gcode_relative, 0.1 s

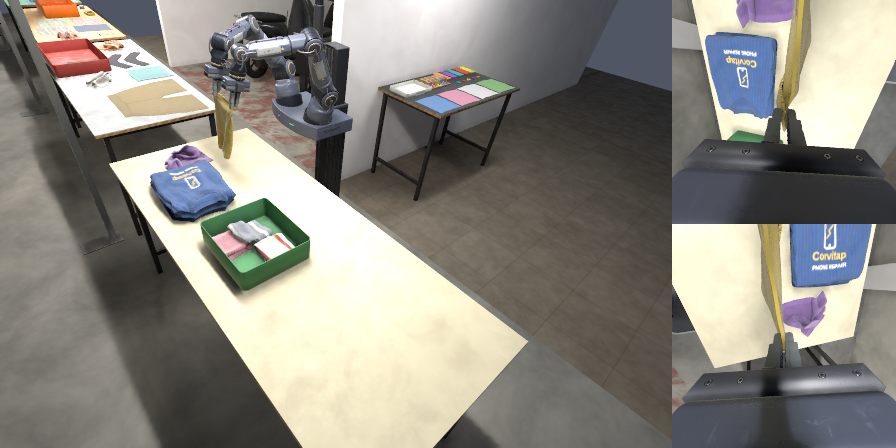R 582 25 358, 24 0 -97, 97 0 24, 4. L 582 200 360, 24 0 -97, -97 0 -24, 8. Base. Camera 1264 1683 1045, -52 -56 -64, -77 63 8

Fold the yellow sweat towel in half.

T1 G91 G1 X4.5 Y1.8 Z-4.1 A0.0 B0.0 C0.0 S0.0
T2 G91 G1 X4.6 Y2.8 Z-3.9 A0.0 B0.0 C0.0 S5.9
